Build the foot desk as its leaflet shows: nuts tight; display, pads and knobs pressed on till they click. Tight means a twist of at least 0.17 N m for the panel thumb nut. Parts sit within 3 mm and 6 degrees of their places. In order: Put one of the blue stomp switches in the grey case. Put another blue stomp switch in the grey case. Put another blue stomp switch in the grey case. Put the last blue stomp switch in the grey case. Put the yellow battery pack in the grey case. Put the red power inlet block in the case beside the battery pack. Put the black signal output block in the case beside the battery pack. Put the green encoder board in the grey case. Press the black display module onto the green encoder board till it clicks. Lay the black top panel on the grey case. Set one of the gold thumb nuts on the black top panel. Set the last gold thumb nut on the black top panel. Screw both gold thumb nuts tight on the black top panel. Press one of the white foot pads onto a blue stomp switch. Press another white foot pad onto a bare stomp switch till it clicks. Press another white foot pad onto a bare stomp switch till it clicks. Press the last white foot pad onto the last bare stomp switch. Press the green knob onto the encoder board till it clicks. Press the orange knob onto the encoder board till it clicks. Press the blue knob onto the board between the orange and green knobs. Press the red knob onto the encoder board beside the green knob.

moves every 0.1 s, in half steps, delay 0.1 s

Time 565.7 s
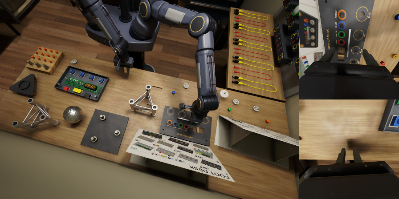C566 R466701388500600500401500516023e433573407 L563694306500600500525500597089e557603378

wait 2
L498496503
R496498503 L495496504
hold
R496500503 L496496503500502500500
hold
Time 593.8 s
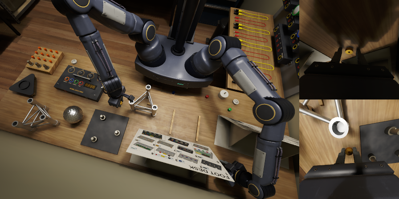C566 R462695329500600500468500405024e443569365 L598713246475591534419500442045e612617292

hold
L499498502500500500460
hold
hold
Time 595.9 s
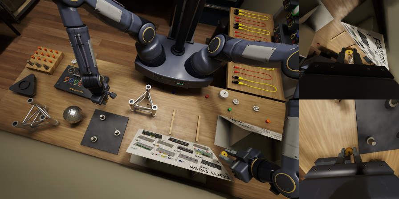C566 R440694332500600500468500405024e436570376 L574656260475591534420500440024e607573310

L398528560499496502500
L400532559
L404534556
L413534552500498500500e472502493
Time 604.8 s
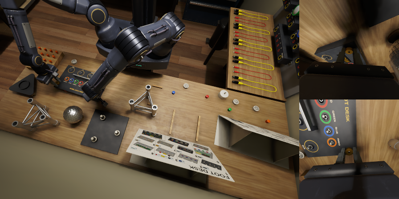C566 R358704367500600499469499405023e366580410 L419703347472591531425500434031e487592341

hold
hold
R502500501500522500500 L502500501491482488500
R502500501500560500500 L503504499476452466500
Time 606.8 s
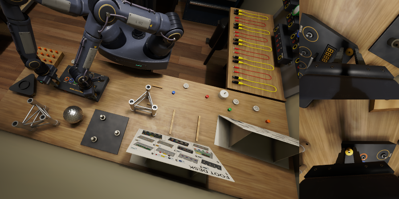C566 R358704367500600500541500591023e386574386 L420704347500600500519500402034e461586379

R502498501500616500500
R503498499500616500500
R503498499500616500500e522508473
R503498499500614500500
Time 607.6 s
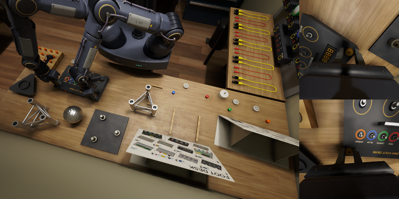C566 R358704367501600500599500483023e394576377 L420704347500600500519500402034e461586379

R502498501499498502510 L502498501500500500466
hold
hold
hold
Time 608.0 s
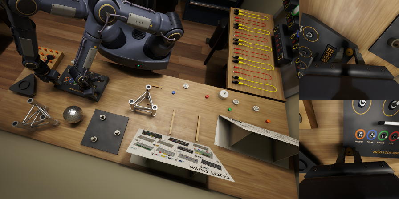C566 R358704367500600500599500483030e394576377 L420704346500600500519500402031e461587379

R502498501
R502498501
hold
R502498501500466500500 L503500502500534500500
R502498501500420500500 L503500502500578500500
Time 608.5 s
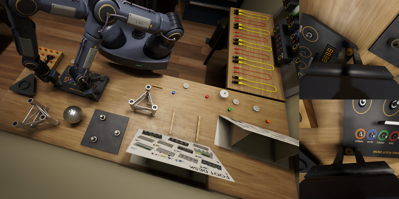C566 R358704367500600500599500485033e394576377 L420704346500600500517500402023e461586378

R502498501500390500500 L503500502500608500500e522496453
R502498501500384500500 L503500502500616500500
R502498501500384500500 L503500502502616501500
R502498501500384500500 L503500502502616501500
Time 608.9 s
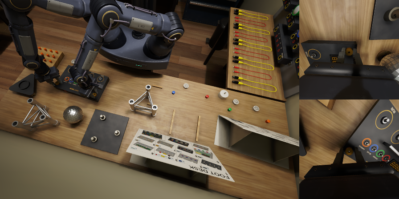C566 R358704367500600500582500557033e388574383 L420704346500600499445500417023e466585370

R502498501500382500500 L503500504502618501500
R503498502500382500500 L503500502500616500500
R503498502500382500500 L503500502500618500500
R502498501500382500500 L503500502500618500500
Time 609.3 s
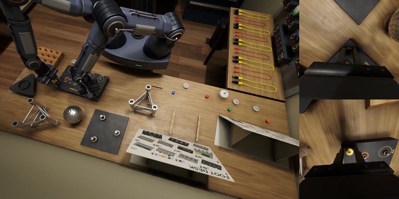C566 R358704367500600500511500599033e383574389 L420704347500600500401500485022e470586362

R502498501500382500500 L502500501500616500500
R502498501500382500500 L502500501500616500500
R503498504500380500500 L502500501500618500500
R503498502500382500500 L502500501500618500500
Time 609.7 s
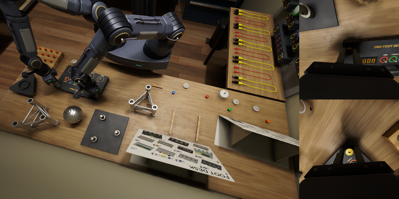C566 R358704366500600500433500574033e377575396 L420704346500600500422500563022e474589354

R503498502500382500500 L502500501500618500500
R502498501500384500500 L502500501500618500500e522524464
R502498501500384500500 L502500501500616500500
R502498501500380500500 L501500503500618500500
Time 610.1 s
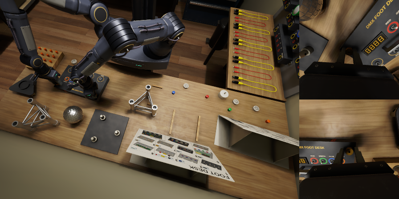C566 R358704367500600500400500499033e372577402 L420704346500600500496500600022e479593347

R502498501500382500500 L501500503500616500500
R502498501500382500500 L501500503500618500500
R502498501500382500500 L501500503500618500500
R502498501500384500500 L503500504502616501500e517528473
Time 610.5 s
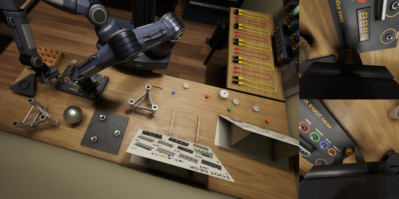C566 R358704366500600500435500424033e368579408 L420704346500600500572500570022e482597342

R502498501499382502500 L503500504502616501500
R503498502499384502500e478520531 L503500504500616500500
R503498502500384500500 L503500504500616500500
R503498504500382500500 L503500504500618500500
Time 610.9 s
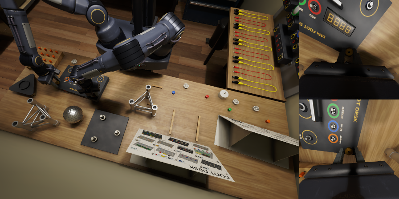C566 R358704366499600500513500401033e363583414 L420704346500600500600500494022e485602338

R502498501500416500500 L503500504502616501500
R503500502500462500500 L503500504500616500500e512528484
L503500504500618500500
L503500504500616500500
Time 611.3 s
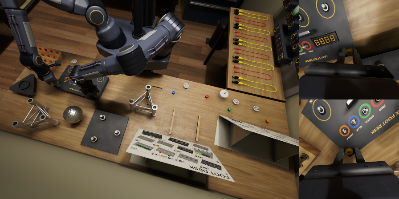C566 R358704367500600500558500419033e362585416 L420704346500600499570500429022e487606336

R502498501 L503500502500584500500
L503500502501538498500
L503500502501510498500
hold
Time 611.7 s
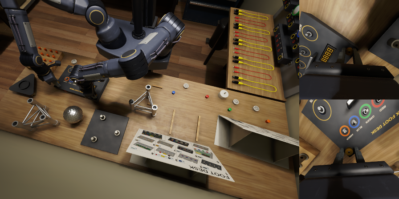C566 R358704367500600500558500419033e362585416 L420704346500600500519500402022e488609334

hold
R502498501500500500466 L503500502500500500512
hold
hold
hold
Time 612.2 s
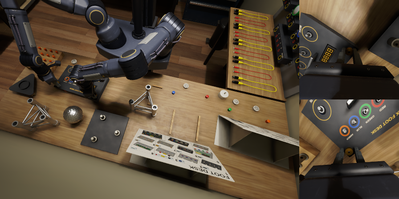C566 R358704367500600500558500418024e362585416 L420704346500600500518500402022e488609334

hold
hold
L502498501500498500500
R503496502500534500500 L502498501500466500500
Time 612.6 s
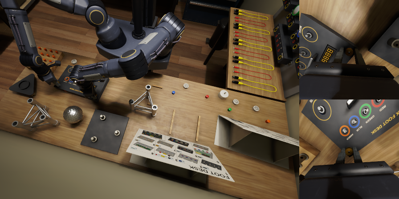C566 R358704367500600500558500418023e362585416 L420704346500600500519500402034e488609334

R503498502500580500500 L502498501500422500500e495494504
R504498500500608500500 L502496501499392502500
R504498500500616500500 L503498502499384502500
R504498500500620500500 L502498501500382500500
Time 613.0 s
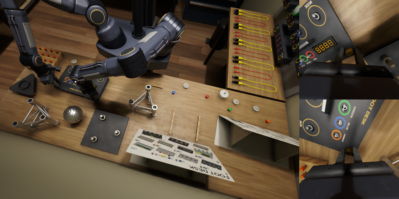C566 R358704367500600500494500400023e365582412 L420704346500600500576500435034e487605336

R503498502500618500500 L502498501500382500500
R502498501500616500500 L502498501500384500500
R502498501500620500500 L503498502500382500500e489482515
R503498499500620500500 L503498502500382500500
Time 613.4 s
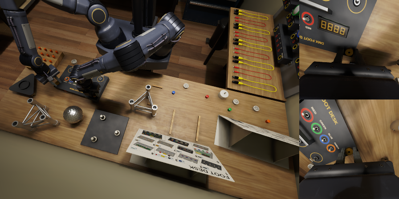C566 R358704367500600500422500438023e369579407 L420704346500600500599500512034e484601339

R503498499500618500500 L502498501500382500500
R503498499500620500500 L502498501500382500500
R503498499500618500500 L502498501500384500500
R502498501500620500500 L502498501500382500500
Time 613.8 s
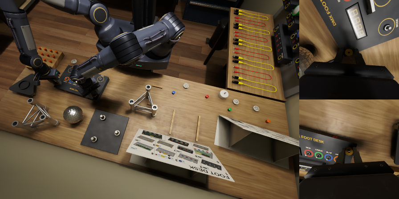C566 R358704367500600500402500518023e374576400 L420704346500600500557500582034e481596344

R502498501500618500500 L502498501500382500500
R502498501500620500500 L502498501500380500500e485482523
R502496501500618500500 L502498501500384500500
R502496501500618500500 L503498502500382500500
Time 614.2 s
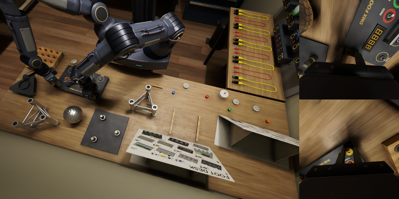C566 R358704367500600500448500586023e379575394 L420704346500600500477500597034e478592349

R502496501500618500500e521498475 L503498502500382500500
R502498501500618500500 L503498504500384500500
R502498501500616500500 L502500501500384500500
R502496501500616500500 L502500501500384500500
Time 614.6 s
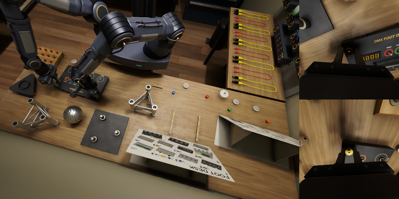C566 R358704367500600500520500598023e382574390 L420704347500600500418500557034e474589354

R502496501500618500500 L502498501500384500500
R502496501500618500500 L502498501500384500500
R502496501500618500500 L502498501500382500500
R502496501500616500500 L503498502500384500500e479496534
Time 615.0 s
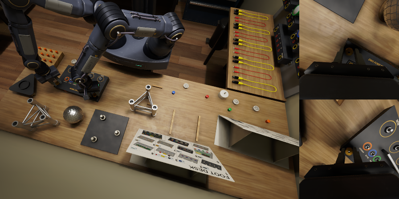C566 R358704367500600500586500551023e388575383 L420704346500600501403500477034e470587362

R502496501500616500500 L503498502498384499500
R502496501500586500500 L503500502498382499500
R502496501500538500500 L502500501499384502500
R502496501500508500500 L502498501499386502500
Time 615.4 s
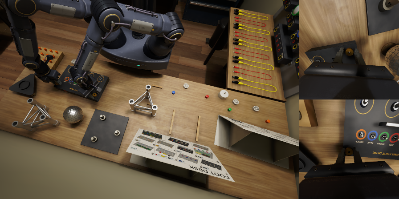C566 R358704367500600500599500484023e394576376 L420704346500600500462500407034e464586373

L502498501500386500500e481506533
L502498501500416500500
L502498501500462500500
hold
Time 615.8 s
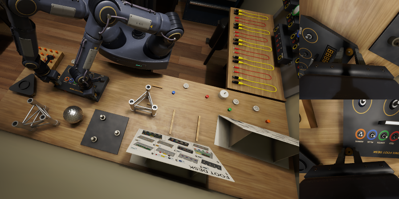C566 R358704367500600500599500483023e394576376 L420704346500600500518500402034e462586377

hold
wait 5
R502494501500500500510 L502498501500500500466
hold
hold
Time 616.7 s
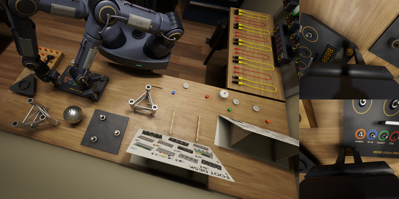C566 R358704367500600500599500483023e394576376 L420704346500600500519500402033e461586378

hold
hold
hold
R503500502500486500500 L503498502500514500500
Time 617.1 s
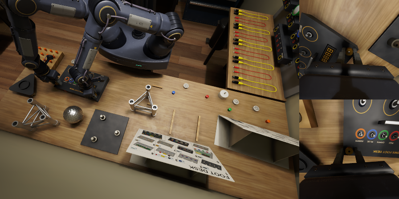C566 R358704366500600500599500483033e394576377 L420704346500600500519500402022e461586378

R503500502500444500500 L503500502500556500500
R502498501500404500500 L503500502500596500500
R502498501500386500500 L503500502500612500500
R502498501500384500500 L503500502500616500500
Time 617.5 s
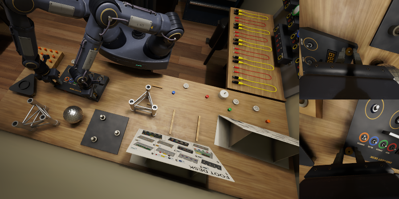C566 R358704366500600500595500530033e390575381 L420704346500600500473500404022e464586372

R502498501499384502500 L503500502500616500500
R502498501499382502500e468498537 L503500502500618500500
R503498502500384500500 L503500502502616501500
R503498502500380500500 L503500502502618501500
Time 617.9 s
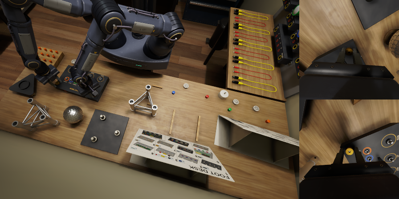C566 R358704366500600500551501586033e386574386 L420704346500600500416500446022e467586367

R502496501500382500500 L503500502500618500500e524512454
R503498502500384500500 L503500502500616500500
R502498501500382500500 L503500502500618500500
R503498502500384500500 L503500502500614500500
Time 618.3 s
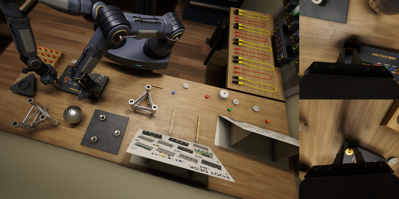C566 R358704366500600500459500591033e378574394 L420704346500600500407500537022e473588356

R502498501500384500500 L503500502500616500500
R502498501500382500500 L503500502500616500500
R502498501499382502500 L503500502500618500500
R502498501499384502500 L503500502500616500500
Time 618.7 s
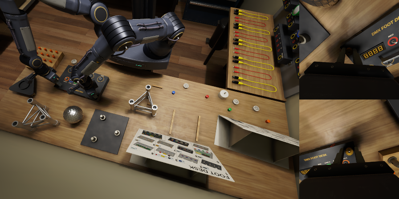C566 R358704366500600500405500530033e374576400 L420704346500600500465500594022e477591349

R503498502500382500500 L503500502500618500500
R503498504500382500500 L503500502500616500500
R502498501500382500500 L503500502500616500500e517530470
R502498501500382500500 L503500504500618500500
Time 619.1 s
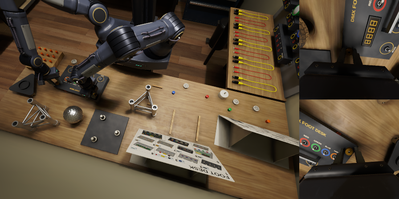C566 R358704367500600500414500449033e369578407 L420704346500600500545500589022e481596343

R502498501499382502500 L503500504500618500500
R503498502499384502500 L503500504500616500500
R503498502500380500500 L503500502500618500500
R503498502500382500500 L503500502500618500500
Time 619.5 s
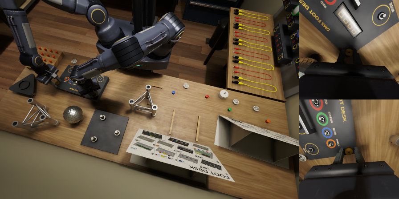C566 R358704366500600500481500402033e365581412 L420704346500600500597500525022e484601339

R502498501500382500500 L503500502500618500500e513528482
R502498501500396500500 L503500502500618500500
R502498501500438500500 L503500502500616500500
L503500502500616500500
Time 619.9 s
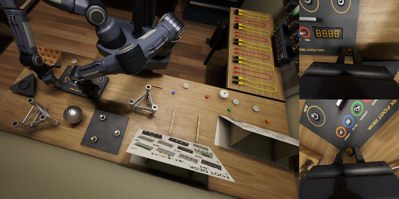C566 R358704366500600500555500417033e362584416 L420704346500600500583500445022e487606336

L503500502500616500500e510526487
L503500502500604500500
L503500502500564500500
hold
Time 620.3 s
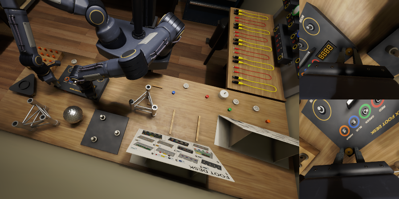C566 R358704366500600500558500419033e362584416 L420704346500600500522500403022e488609334

hold
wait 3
R502500501
hold
hold
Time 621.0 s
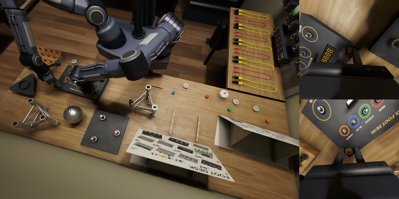C566 R358704366500600500558500418033e362584416 L420704346500600500519500402022e488609334

hold
R503498502500500500466 L503500502500500500512
hold
hold
hold
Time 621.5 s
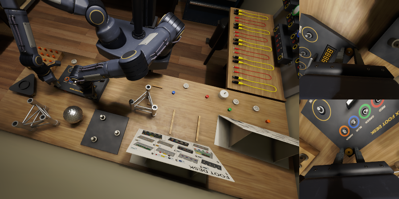C566 R358704367500600500558500418029e362585416 L420704346500600500518500402034e488609334

hold
hold
R503498499499514502500 L502498501499486502500
R503498499499556502500e504496493 L502498501499444502500
